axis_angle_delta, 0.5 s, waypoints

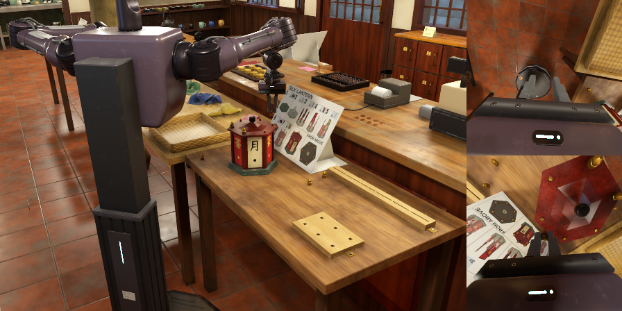R 583 -308 243, -1 0 -100, -16 99 1, 14. L 413 349 295, 0 -1 -100, 78 -63 0, 36. Base. Camera -1116 -697 826, 86 29 -41, 30 -95 -4

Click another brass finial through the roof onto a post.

right position: 2.8 6.1 -0.7; rotation: -0.96 0.20 0.18 0.2; gripper: 0.6
left position: 0.0 0.1 0.0
base: 0.0 0.0 0.0
